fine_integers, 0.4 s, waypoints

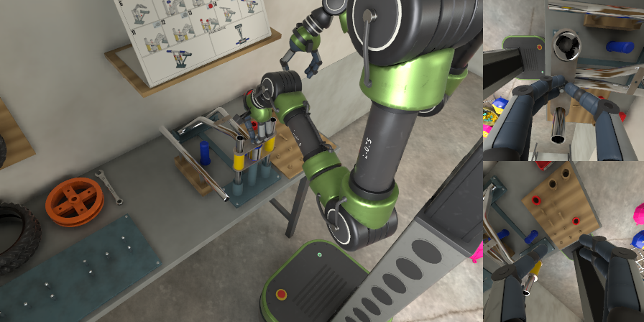R 455 -127 303, 0 0 -100, -54 -84 0, 48, tips 0 -33 145, 12 32 146, -12 32 146. L 398 121 230, 0 0 -100, 100 -9 -1, 3, tips 0 11 143, 12 -6 145, -12 -13 147. Base. Camera -62 656 960, 44 -46 -77, -69 -72 4
45529,-12656,30344,30127,-8791,13,4831,0,-3336,14522,1151,3192,14646,-1152,3217,14620,39771,12131,23021,-23169,-21134,25,301,0,1063,14348,1152,-641,14517,-1151,-1256,14653,0,0,0

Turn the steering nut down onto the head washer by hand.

45524,-12662,30343,30129,-8791,14,4846,0,-3365,14526,1151,3203,14639,-1152,3209,14627,39733,12305,22976,-13457,-28443,68,887,0,1536,14447,1152,-783,14640,-1151,-1223,14645,-1,0,0
